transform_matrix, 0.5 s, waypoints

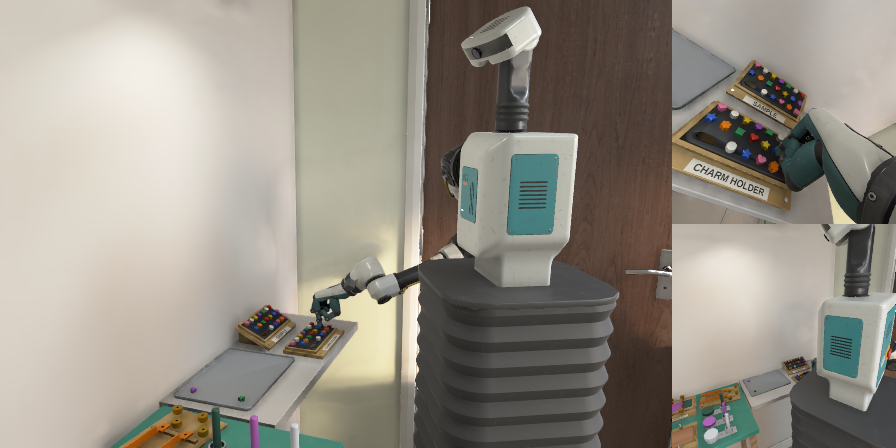R 342 -430 861, 23 -2 -97, 86 -47 21, 0, tips 21 44 80, 18 45 124, 6 44 75, -10 40 66, -22 39 59. Base. Camera 451 1013 1445, -11 -98 -19, -99 11 0
matrix: 0.459 0.858 0.232 0.342 0.883 -0.468 -0.016 -0.430 0.094 0.212 -0.973 0.861; gripper: 0.000; thumb: 0.021 0.044 0.080; index: 0.018 0.045 0.124; middle: 0.006 0.044 0.075; ring: -0.010 0.040 0.066; little: -0.022 0.039 0.059
base: 0.000 0.000 0.000

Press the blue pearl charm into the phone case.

matrix: 0.468 0.860 0.202 0.348 0.880 -0.475 -0.016 -0.433 0.082 0.186 -0.979 0.867; index: 0.017 0.049 0.125; ring: -0.010 0.040 0.067; little: -0.022 0.038 0.060
base: 0.000 0.000 -0.001
